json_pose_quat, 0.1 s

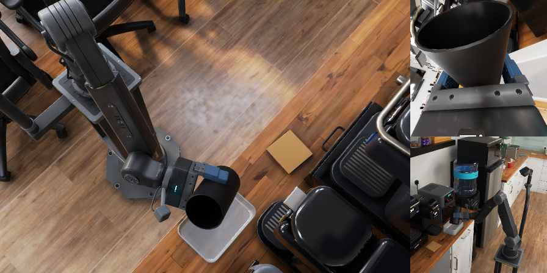R 498 -40 160, 90 43 -6, 28 -68 -68, 79. Camera 585 -171 966, -23 25 -94, 74 67 0
{"arm": {"position": [0.498, -0.040, 0.160], "rotation": [0.387, -0.721, 0.111, -0.564], "gripper": 0.079}}

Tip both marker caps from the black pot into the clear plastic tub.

{"arm": {"position": [0.501, -0.006, 0.150], "rotation": [0.404, -0.709, 0.187, -0.547], "gripper": 0.069}}
